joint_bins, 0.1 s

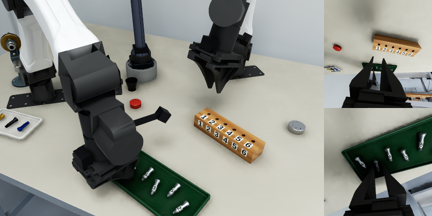R joints 23 30 91 60 90 85, 400 -106 17, 0 0 -100, 88 48 0, 24. L joints 36 -7 112 57 81 -25, 280 130 115, 15 -31 -94, 89 46 0, 24. Camera 787 -128 477, -77 19 -61, 24 97 1

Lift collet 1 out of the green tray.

128 129 128 128 128 128 28 128 128 128 128 128 128 82
